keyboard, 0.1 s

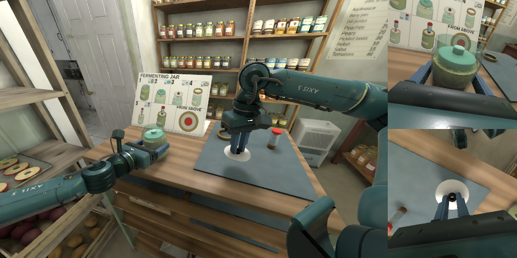R 136 248 320, 0 100 0, -95 0 -32, 19. L -145 290 408, 41 15 90, 91 1 -42, 87. Base. Head -24 29. Camera 343, 0 49 87, 100 0 0

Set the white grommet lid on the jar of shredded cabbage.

R> a20 r10 w2 x19 L> x10
